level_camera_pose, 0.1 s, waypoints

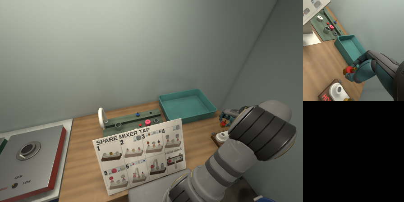R 381 538 412, -1 100 0, -49 0 87, 11, tips 13 22 104, 13 54 105, 5 38 52. Base. Camera 759, 0 68 73, 100 0 0
R595635353499600500451500587011t500500500i500500500m500500500 B500500500

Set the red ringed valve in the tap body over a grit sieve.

R596635354499600500451500587000t501514496i502486495 B501440501
